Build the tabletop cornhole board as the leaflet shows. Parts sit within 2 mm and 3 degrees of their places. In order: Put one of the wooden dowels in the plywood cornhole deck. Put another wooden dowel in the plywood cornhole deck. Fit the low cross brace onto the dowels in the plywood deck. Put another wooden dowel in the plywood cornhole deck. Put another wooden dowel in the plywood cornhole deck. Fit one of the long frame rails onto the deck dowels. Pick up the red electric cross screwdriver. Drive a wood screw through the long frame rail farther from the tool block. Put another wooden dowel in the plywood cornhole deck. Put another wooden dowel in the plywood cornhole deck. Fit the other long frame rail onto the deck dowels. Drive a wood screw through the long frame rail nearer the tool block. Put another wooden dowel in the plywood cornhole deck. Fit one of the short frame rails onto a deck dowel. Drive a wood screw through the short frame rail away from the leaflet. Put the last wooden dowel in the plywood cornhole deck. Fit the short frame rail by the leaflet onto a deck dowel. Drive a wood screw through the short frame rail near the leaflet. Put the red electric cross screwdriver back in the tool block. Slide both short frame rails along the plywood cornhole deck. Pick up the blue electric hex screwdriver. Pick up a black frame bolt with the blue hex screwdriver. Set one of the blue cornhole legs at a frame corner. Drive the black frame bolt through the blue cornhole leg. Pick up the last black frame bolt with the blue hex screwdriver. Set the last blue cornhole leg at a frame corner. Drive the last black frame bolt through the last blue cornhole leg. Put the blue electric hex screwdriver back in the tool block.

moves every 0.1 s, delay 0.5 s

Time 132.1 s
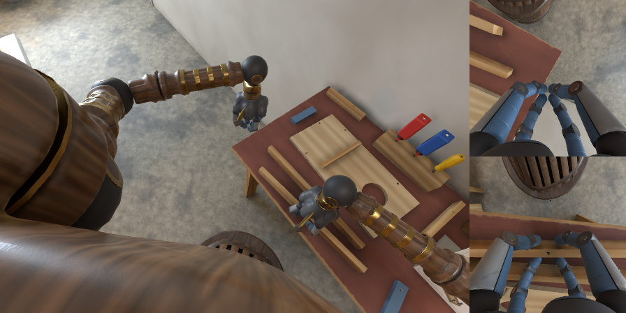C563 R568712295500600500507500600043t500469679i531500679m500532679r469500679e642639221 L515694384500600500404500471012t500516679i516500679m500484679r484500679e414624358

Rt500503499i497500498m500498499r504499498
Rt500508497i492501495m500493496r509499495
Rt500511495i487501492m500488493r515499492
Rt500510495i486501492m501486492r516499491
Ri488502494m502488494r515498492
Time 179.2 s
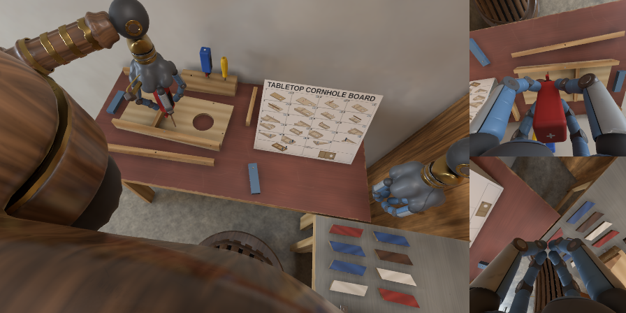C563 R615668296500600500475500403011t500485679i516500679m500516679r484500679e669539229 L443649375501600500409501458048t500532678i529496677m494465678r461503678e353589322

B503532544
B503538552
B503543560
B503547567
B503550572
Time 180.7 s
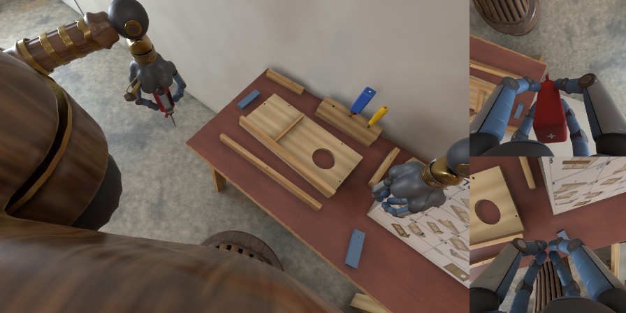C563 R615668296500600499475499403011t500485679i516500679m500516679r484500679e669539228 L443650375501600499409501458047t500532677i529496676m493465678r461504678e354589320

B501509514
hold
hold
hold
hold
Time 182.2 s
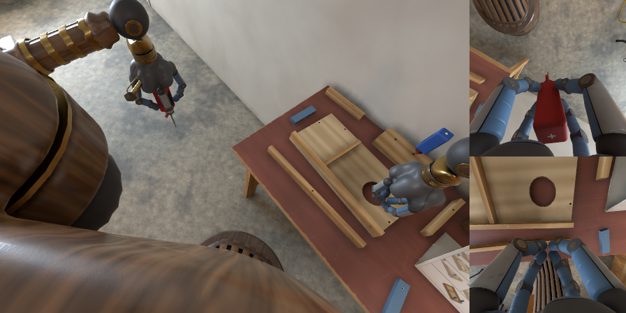C563 R615668296500600500475500403011t500485679i516500679m500516679r484500679e668539229 L443649375501600500409501458047t500532677i528495676m493465678r461504678e353589322

R554500496500516500500e500501479
R554500496500517500500e500503483
R554500496500517499500e500504486
R554500496500516499500e500505490
R553499496500516499500e501508492
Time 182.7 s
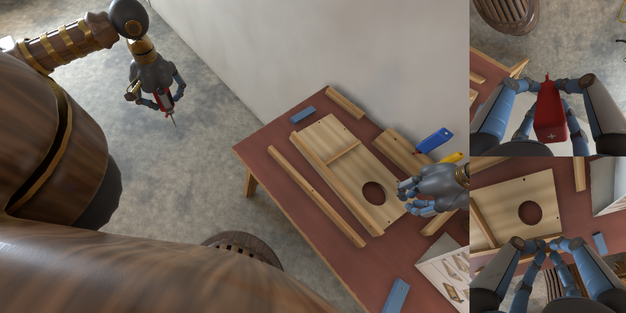C563 R643668295500600500448500415018t500481679i518500679m500519679r481500679e668537215 L443649375501600500409501458047t500532677i528495676m493465678r461504678e353589322

R553499496500516499500e501508494
R554500496501516499500e502510499
R553500496501517499500e502510500
R552500495500517499500e502511502
R549504492500517499500e503515504
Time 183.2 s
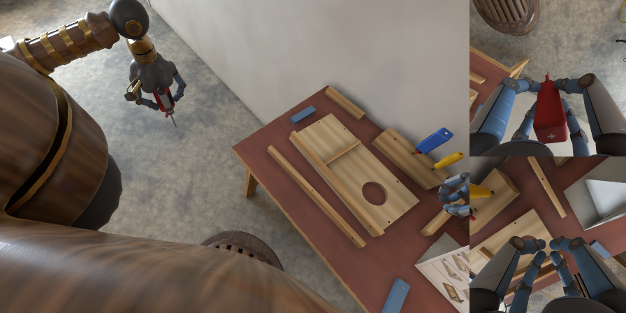C563 R670668293499600499425499434018t500481679i518500679m500519679r481500679e668540206 L443649375501600500409501458047t500532677i528495676m493465678r461504678e353589322

R546507489500517499500e503516504
R544512483500516499500e503518503
R543517479500515499500e502521500
R542520474500516499500e502524499
R539523471500516499500e501523499
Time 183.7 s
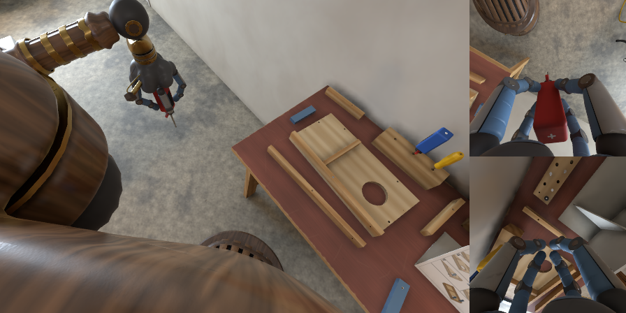C563 R700669290499600500408499461018t500481679i518500679m500519679r481500679e669546205 L443649375501600500409501458047t500532677i528495676m493465678r461504678e353589322

R537525470500516499500e500524499
R536524471500516498500e500527501
R533523473500516498500e500527503
R528523477500515499500e500525509
R518522485500509499500
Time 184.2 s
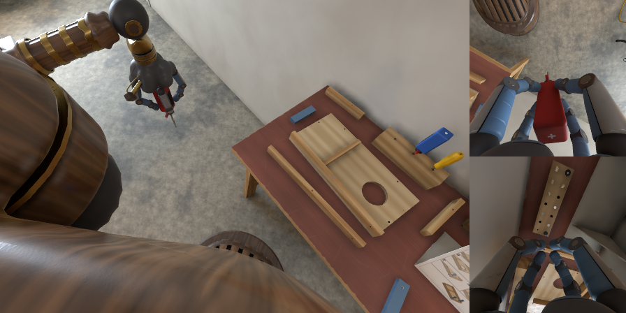C563 R724679278498600500400498492018t500481679i518500679m500519679r481500679e670558205 L443649375501600500409501458047t500532677i528495676m493465678r461504678e353589322

R508520493
R501513497
hold
hold
hold
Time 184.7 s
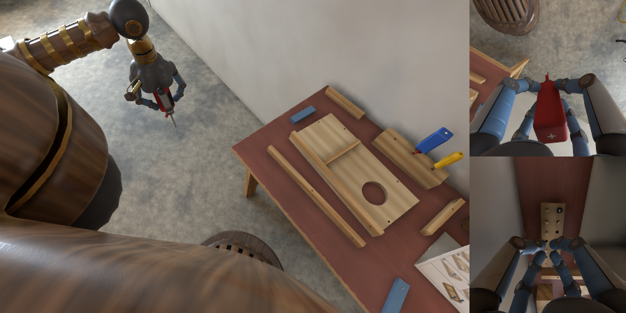C563 R740693265499600500402498519018t500481679i518500679m500519679r481500679e670573207 L443649375501600500409500458047t500532677i528495676m493465678r461504678e353589322

hold
hold
R499507499
R499515498
R499517498 Lt501474486i467501479
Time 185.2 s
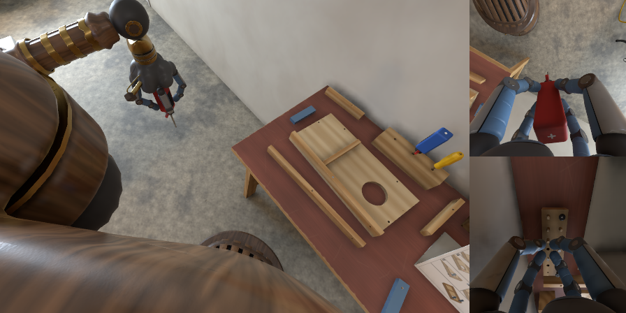C563 R741697264500600500402500519018t500481679i518500679m500519679r481500679e670575207 L443649375501600500409500458047t500532677i528495676m493465678r461504678e353589322

R499514499
R499508499
hold
R499498499
hold
hold
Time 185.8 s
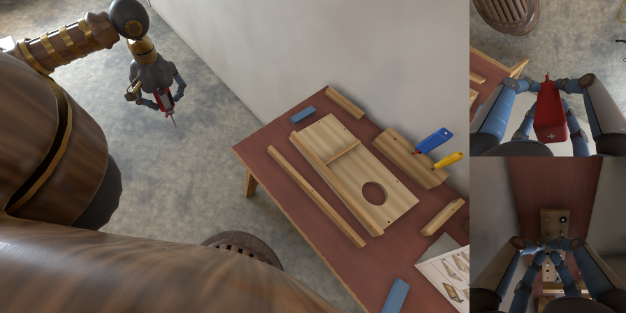C563 R741703263499600500402499519018t500481679i518500679m500519679r481500679e669581209 L443649375501600500409500458047t500532678i528496676m493465678r461504678e353589322

hold
hold
R500498500
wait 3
Rt500505500i495500500m500495500r505500500
hold
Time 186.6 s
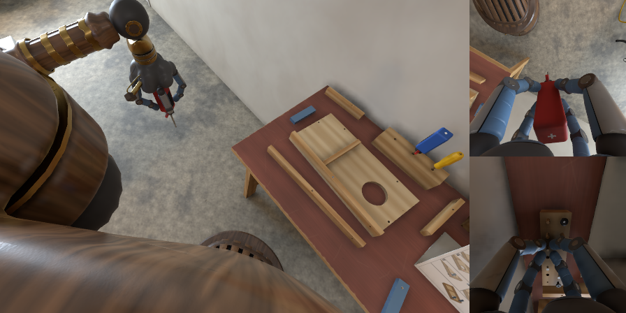C563 R741704263500600500402500519018t500481679i518500679m500519679r482500679e669582209 L443649375501600500409500458047t500532678i528496676m493465678r461504678e353589322

Rt500505500i495500500m500495500r505500500
Rt500505500i495500500m500494500r506500500
Rt500505500i495500500m500495500r506500500
Rt500505500i494500500m500494500r506500500
Rt500502499i497500498m500496498r504500498
Rt500505497i492500495m500491495r508500495
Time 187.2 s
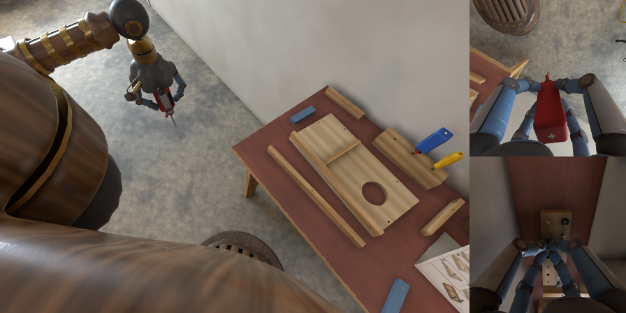C563 R741704264500600500402500519009t500486679i514500679m500514679r486500679e669582209 L443649375501600500409500458047t500532678i528496676m493465678r461504678e353589322

Rt500505496m500492494
hold
Ri493500496m500493496r507500496
hold
hold
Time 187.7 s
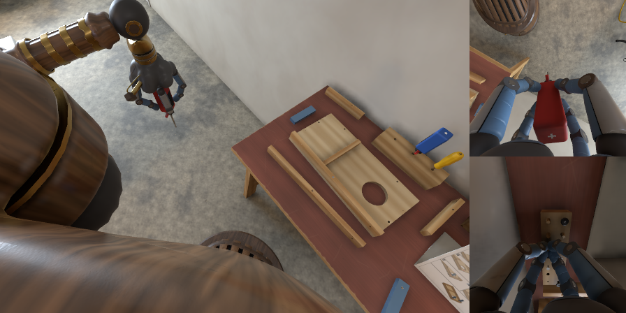C563 R742704264500600500402500519003t500489680i512500680m500512680r489500680e669582209 L443649375501600500409500458047t500532678i528496676m493465678r461504678e353589322

R499489499e502490502
R498478499
R496467502500501499500
R490462506500503500500
R479466516500508501500e502471498 Lt501474487r541502477
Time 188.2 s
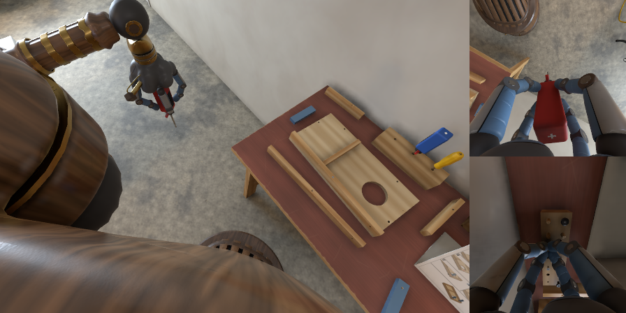C563 R741704264500600500402500519003t500489679i512500679m500512679r489500680e669582209 L443649375501600500409500458047t500532678i528496676m493465678r461504678e353589322

R468475525500513501500e502470504
R462480531500514500500e501473507
R461482532500514500500e501476511 Lt501474486m502536480
R459486532500515501500e500479513
R460489531500515501500e500483516
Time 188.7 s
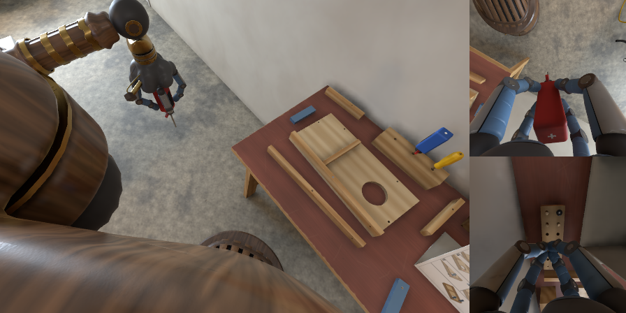C563 R737688267500600500403500525003t500489679i512500679m500512679r489500680e670567205 L443649375501600500409500458047t500532678i528496676m493465678r461504678e353589322

R459494532500515501500e501495516
R459496533500516501500e501503513
R459498533501516501500e501501517
R459499533501516500500e500495524
R458500533500515500500e500496530
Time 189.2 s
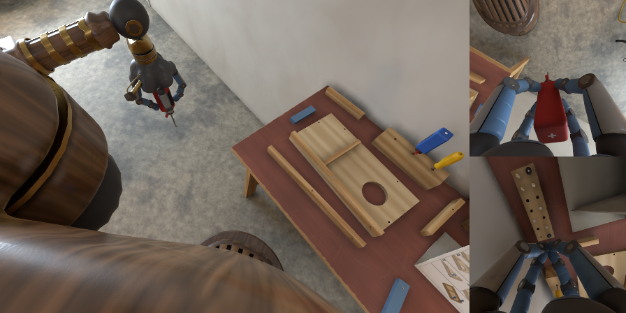C563 R716680285501600500414501551003t500489679i512500679m500512679r489500680e670552210 L443649375501600500409500458048t500532678i528496676m493465678r461504679e353589322

R458500533500515501500e499497530
R461504531500516501500e498499531
R463510529500516501500e498506532
R465518528501515501500e498514532
R467527526501515500500e497521533
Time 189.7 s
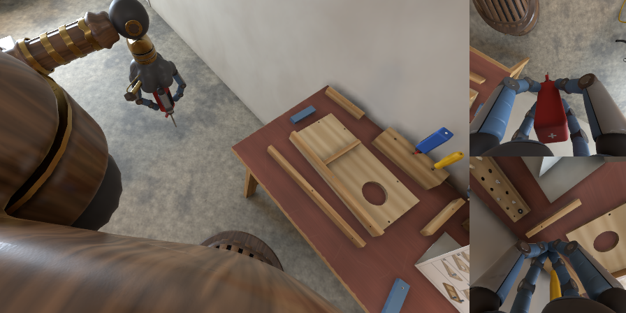C563 R693679304501600500433501575003t500489679i512500679m500512679r489500680e670550221 L443649375501600500409500458048t500532678i528496676m493465678r461504679e353589322

R470532524500515500500e498536524
R475532520500514500500e498539520 Le501499502
R484529512501509500500
R492523505
R497512500
